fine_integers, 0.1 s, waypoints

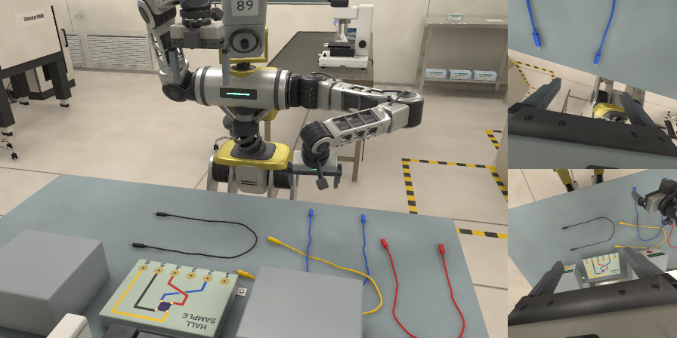R 403 -3 429, 0 0 -100, 0 100 0, 110. L 293 260 121, -50 -5 -86, 10 -99 -1, 110. Base. Camera 1293 347 684, -86 -22 -46, -24 97 -2
40318,-315,42900,12,-31414,-3,11000,29274,26027,12105,30082,1572,-8141,11000,0,0,0

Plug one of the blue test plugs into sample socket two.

40306,-316,42909,10,-31415,-3,11000,29261,26041,11509,29848,1382,-8156,7500,4,-7,-9
